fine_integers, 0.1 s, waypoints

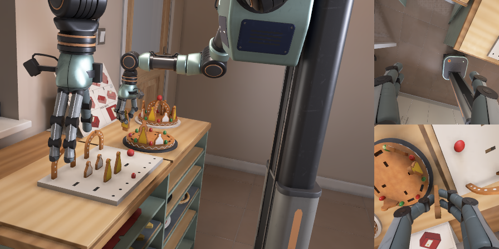R 427 -482 133, 3 -1 -100, 61 79 1, 3, tips 0 -10 145, 12 10 146, -12 11 146. L 387 344 343, 0 0 -100, 0 -100 0, 126, tips 0 75 145, 12 -74 147, -12 -74 147. Base. Camera 207 964 573, -2 -96 -29, -100 -1 10
42739,-48199,13330,10122,29465,36,313,0,-989,14484,1151,1000,14636,-1151,1067,14627,38714,34406,34329,31406,-1,-29,12610,0,7514,14544,1151,-7408,14653,-1151,-7408,14653,0,0,0

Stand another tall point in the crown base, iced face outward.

42247,-51406,13271,14689,27488,42,0,0,71,14001,1151,152,14298,-1151,341,14356,38713,34435,34321,31406,0,-11,12610,0,7516,14543,1152,-7410,14652,-1151,-7410,14652,-46,4,0
